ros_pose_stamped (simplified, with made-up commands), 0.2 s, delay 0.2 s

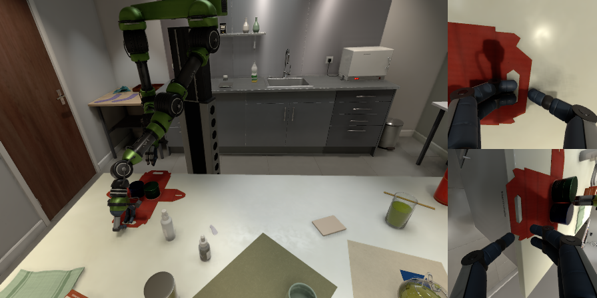R 387 3 946, 63 26 -73, 67 28 69, 25, tips 0 -21 145, 12 21 147, -12 21 147. L 745 171 900, 3 1 -100, 94 33 3, 15, tips 0 16 129, 12 -16 130, -12 -15 130. Base. Camera 1136 829 1605, -77 -39 -50, -43 90 -5
right_pose: {position: {x: 0.3870, y: 0.0034, z: 0.9461}, orientation: {x: 0.515, y: 0.774, z: 0.307, w: 0.206}}
right_gripper: {position: 0.0247}
right_thumb: {thumb_x: 0.0000, thumb_y: -0.0212, thumb_z: 0.1451}
right_index: {index_x: 0.0115, index_y: 0.0206, index_z: 0.1466}
right_middle: {middle_x: -0.0115, middle_y: 0.0206, middle_z: 0.1466}
left_pose: {position: {x: 0.7449, y: 0.1706, z: 0.8996}, orientation: {x: 0.578, y: 0.816, z: 0.012, w: 0.009}}
left_gripper: {position: 0.0148}
left_thumb: {thumb_x: 0.0000, thumb_y: 0.0163, thumb_z: 0.1287}
left_index: {index_x: 0.0115, index_y: -0.0158, index_z: 0.1303}
left_middle: {middle_x: -0.0115, middle_y: -0.0153, middle_z: 0.1303}
base: {forward: 0.0000, left: 0.0000, turn_left: 0.000}

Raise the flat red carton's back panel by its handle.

right_pose: {position: {x: 0.3878, y: 0.0033, z: 0.9459}, orientation: {x: 0.515, y: 0.774, z: 0.307, w: 0.205}}
right_gripper: {position: 0.0248}
right_thumb: {thumb_x: 0.0000, thumb_y: -0.0210, thumb_z: 0.1447}
right_index: {index_x: 0.0115, index_y: 0.0205, index_z: 0.1461}
right_middle: {middle_x: -0.0115, middle_y: 0.0205, middle_z: 0.1461}
left_pose: {position: {x: 0.7432, y: 0.1705, z: 0.8961}, orientation: {x: 0.579, y: 0.816, z: 0.010, w: 0.007}}
left_gripper: {position: 0.0063}
left_thumb: {thumb_x: 0.0000, thumb_y: 0.0122, thumb_z: 0.1296}
left_index: {index_x: 0.0115, index_y: -0.0109, index_z: 0.1303}
left_middle: {middle_x: -0.0115, middle_y: -0.0116, middle_z: 0.1302}
